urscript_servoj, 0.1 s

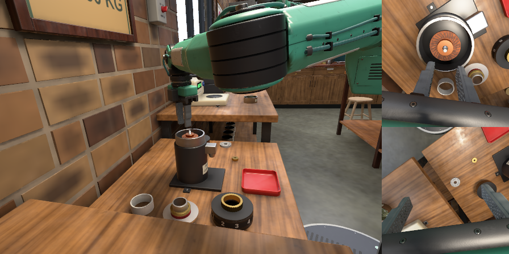R joints 107 17 -79 110 111 -99 96, 424 19 467, 0 0 -100, 0 100 0, 110. L joints 68 66 -70 105 81 -91 109, 550 397 229, 1 0 -100, -95 32 0, 34. Torso joints 696. Camera 119 901 429, 59 -74 -32, -79 -61 -6
servoj([1.8715, 0.2946, -1.3855, 1.9183, 1.9375, -1.7197, 1.6787]) # right
rq_move(0) # right
servoj([1.1813, 1.1472, -1.2292, 1.8379, 1.4088, -1.5904, 1.9085]) # left
rq_move(176) # left
set_torso([0.696])

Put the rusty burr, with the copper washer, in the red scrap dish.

servoj([1.8721, 0.2932, -1.3855, 1.9181, 1.9375, -1.7195, 1.6799]) # right
servoj([1.1655, 1.1208, -1.2339, 1.8600, 1.3941, -1.5836, 1.9543]) # left
